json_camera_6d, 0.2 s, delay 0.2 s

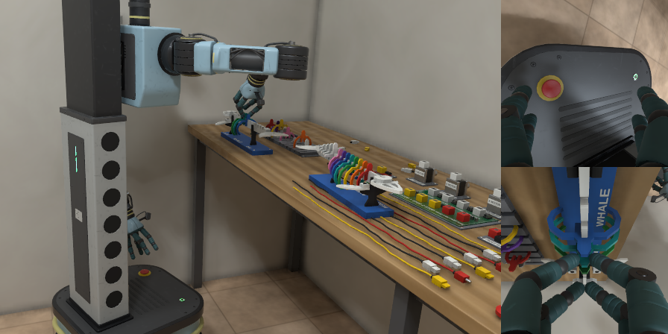R -20 -202 1762, -28 64 72, -91 7 -41, 9, tips 18 -12 131, 19 13 131, -19 8 129, -19 -8 129. L -398 316 1833, 43 90 2, 58 -26 -77, 112, tips 19 66 131, 19 -66 131, -19 -66 131, -19 66 131. Base. Camera 1173, 5 -96 -27
{"right": {"position": [-0.020, -0.202, 1.762], "rotation": [0.309, 0.767, -0.563, -0.910, 0.067, -0.409], "gripper": 0.009, "thumb": [0.018, -0.012, 0.131], "index": [0.019, 0.013, 0.131], "middle": [-0.019, 0.008, 0.129], "ring": [-0.019, -0.008, 0.129]}, "left": {"position": [-0.398, 0.316, 1.833], "rotation": [0.687, -0.347, 0.639, 0.582, -0.263, -0.769], "gripper": 0.112, "thumb": [0.019, 0.066, 0.131], "index": [0.019, -0.066, 0.131], "middle": [-0.019, -0.066, 0.131], "ring": [-0.019, 0.066, 0.131]}, "base": [0.000, 0.000, 0.000]}

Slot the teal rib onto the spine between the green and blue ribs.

{"right": {"position": [-0.020, -0.202, 1.762], "rotation": [0.310, 0.766, -0.563, -0.910, 0.068, -0.408], "gripper": 0.006, "thumb": [0.018, -0.011, 0.131], "index": [0.019, 0.014, 0.131], "middle": [-0.019, 0.007, 0.128], "ring": [-0.019, -0.006, 0.128]}, "left": {"position": [-0.398, 0.316, 1.833], "rotation": [0.687, -0.347, 0.638, 0.582, -0.263, -0.769], "gripper": 0.112, "thumb": [0.019, 0.066, 0.131], "index": [0.019, -0.066, 0.131], "middle": [-0.019, -0.066, 0.131], "ring": [-0.019, 0.066, 0.131]}, "base": [0.000, 0.000, 0.000]}
